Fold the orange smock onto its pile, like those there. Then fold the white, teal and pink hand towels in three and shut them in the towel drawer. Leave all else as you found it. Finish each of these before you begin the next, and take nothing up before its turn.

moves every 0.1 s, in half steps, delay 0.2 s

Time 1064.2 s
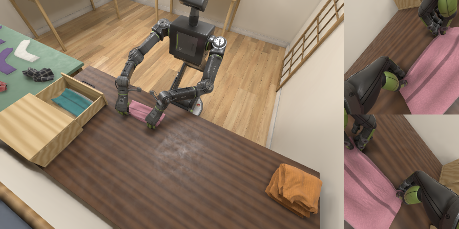C556 R436715398502600508480509402000t517540624i522552626m503546625r487547622l473549610e446673493 L480716378501600502572497570003t514466626i521449626m504449626r487445621l472449609e565677427

L504504501t506458477i497525488m501512493
Lt507455474i497526486m501514492
hold
hold
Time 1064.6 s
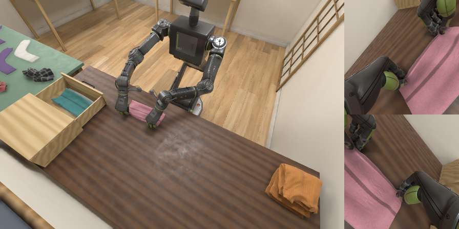C556 R436715398502600508480509402000t517540624i522552626m503546625r487547622l473549610e446673493 L480716378502600502572497570000t514465625i521451625m507450626r487452621l472451609e565677427

hold
Lm503511494
R500500503 L506502499t507454474m503512494
R503490507 L508494503
R505480513497502500500 L508482506500502500500
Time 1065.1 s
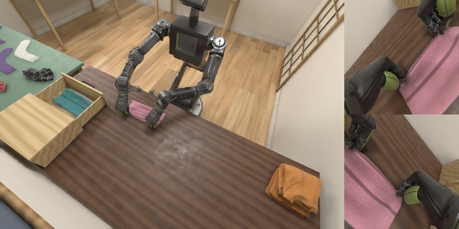C556 R436715398502600508480509402000t517540624i522552626m503546625r487547622l473549610e446673493 L480716378502600502572497570000t514464625i521450626m502451625r487453621l472451609e565677427

R507470517 L509474509
R507466517t504541475i496473486 L509468509500502500500m503513493
R508466516497500500500 L509468511500502500500
R508466516496500502500 L509468511
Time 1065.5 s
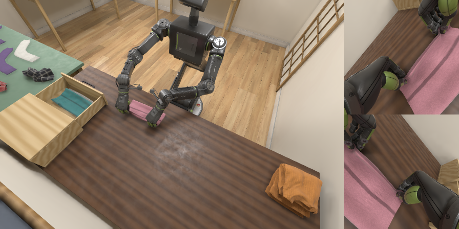C556 R437712400502600507479508402000t517540624i522553626m503546625r487547622l473549610e444674496 L481714379502600502572497569000t515463625i521449626m503451626r487453621l472451609e566677426

R509468519496500502500 L510468514499502502500
R510466520494500501500 L510466514
R509466519 L511468515499502502500
R509466519497500500500 L510466514
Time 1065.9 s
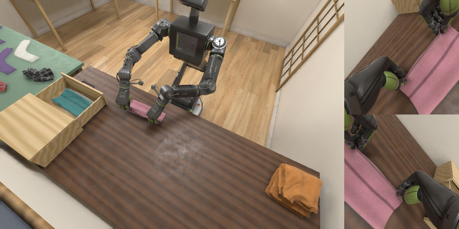C556 R439705404501600504479504402000t517541624i522553626m503546625r487547622l473549610e440674500 L482706382502600502573498568000t515463625i521449626m503451626r487453621l472451609e569675425

R509466519494500501500 L511468513499500502500
R510470517 L511470513
R506480512497500500500 L507480510499502502500
hold
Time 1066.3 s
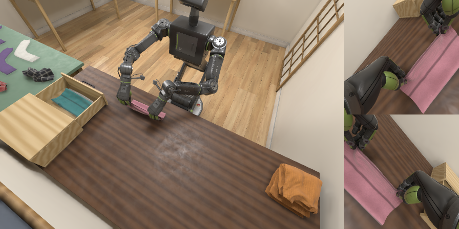C556 R441698407500600501479501402000t517541624i522553626m503546625r487547622l473549610e437674503 L484700385500600501574499568000t515463625i521449626m503451626r487453621l472451609e571674424

L503500500500500500500
hold
hold
L502498501
